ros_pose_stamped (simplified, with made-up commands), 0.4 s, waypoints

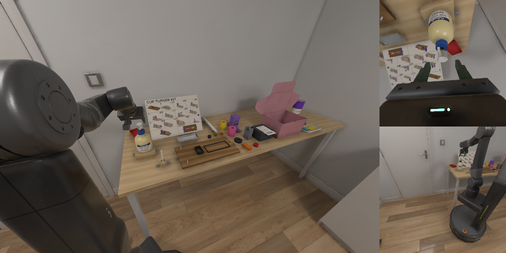R 505 -336 1029, 50 -38 -78, 61 79 0, 62. Head -49 31. Camera -110 -69 1361, 56 -65 -51, -75 -66 0
pose: {position: {x: 0.5049, y: -0.3356, z: 1.0295}, orientation: {x: 0.302, y: 0.894, z: -0.107, w: 0.314}}
gripper: {position: 0.0622}
head: {pan: -0.852, tilt: 0.539}

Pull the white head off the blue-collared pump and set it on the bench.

pose: {position: {x: 0.5048, y: -0.3355, z: 1.0299}, orientation: {x: 0.302, y: 0.894, z: -0.107, w: 0.314}}
